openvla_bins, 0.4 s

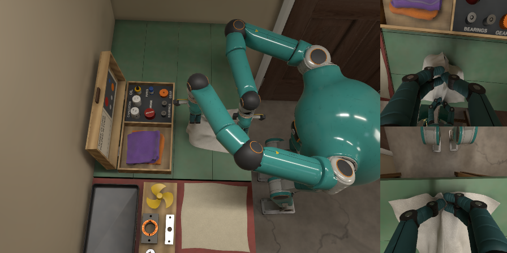R 210 13 1507, -5 46 89, 2 89 -46, 0, tips 0 -5 140, 12 8 143, -12 7 143. L 16 -38 1397, -4 45 89, -2 -89 45, 0, tips 0 4 142, 12 -6 144, -12 -6 144. Base. Camera 2126, 4 -44 -90

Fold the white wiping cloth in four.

130 116 107 128 128 128 0 128 129 128 128 128 128 128 128 128 122 124 126 128 128 129 0 128 128 128 128 128 128 128 128 128 128 128 128
